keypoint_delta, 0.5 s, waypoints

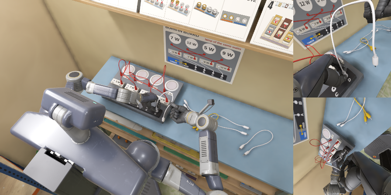R 20 956 581, -79 -8 61, 6 98 20, 0, tips 17 39 107, 19 52 108, 7 45 62, -10 43 56, -22 42 51. L -54 1120 656, 26 95 -18, -77 9 -63, 4, tips 16 -37 124, 24 -57 125, 6 -55 125, -10 -43 56, -22 -42 51. Base. Camera 1202, -8 83 55, 100 9 0

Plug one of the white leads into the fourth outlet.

R500500500t501508495i501492495m500499501r500500500l501499501 L499512499503499502496500496t502481493i497514495m500509496r500500500l501501501 B500500500
